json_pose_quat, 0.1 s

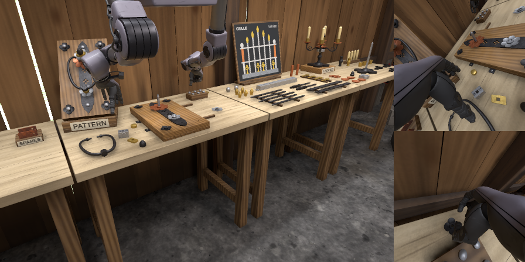R 545 -368 881, 17 19 -97, 71 -71 -2, 13, tips 15 27 108, 23 66 110, 5 44 74, -11 40 66, -27 38 59. L 160 220 974, 0 0 -100, -88 48 0, 96, tips 15 12 123, 26 -105 124, 5 -106 125, -16 -106 122, -40 -102 103. Base. Camera -866 449 1323, 77 -47 -43, -53 -85 -3
{"right": {"position": [0.545, -0.368, 0.881], "rotation": [0.056, -0.917, -0.378, -0.115], "gripper": 0.013, "thumb": [0.015, 0.027, 0.108], "index": [0.023, 0.066, 0.110], "middle": [0.005, 0.044, 0.074], "ring": [-0.011, 0.040, 0.066], "little": [-0.027, 0.038, 0.059]}, "left": {"position": [0.160, 0.220, 0.974], "rotation": [0.001, -0.510, 0.860, 0.000], "gripper": 0.096, "thumb": [0.015, 0.012, 0.123], "index": [0.026, -0.105, 0.124], "middle": [0.005, -0.106, 0.125], "ring": [-0.016, -0.106, 0.122], "little": [-0.040, -0.102, 0.103]}, "base": [0.000, 0.000, 0.000]}

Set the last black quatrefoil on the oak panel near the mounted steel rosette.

{"right": {"position": [0.545, -0.369, 0.875], "little": [-0.027, 0.037, 0.059]}}
